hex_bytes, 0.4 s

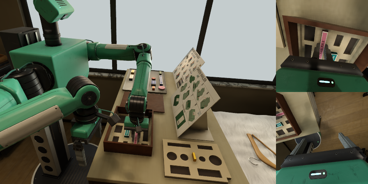R -134 435 390, 1 100 0, -19 0 -98, 110. L 17 617 614, 1 100 0, -100 1 9, 15. Base. Camera 1469, 2 49 87, 100 -4 0

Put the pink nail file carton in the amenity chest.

80080080080080080000080080081A800800800EA4800800800
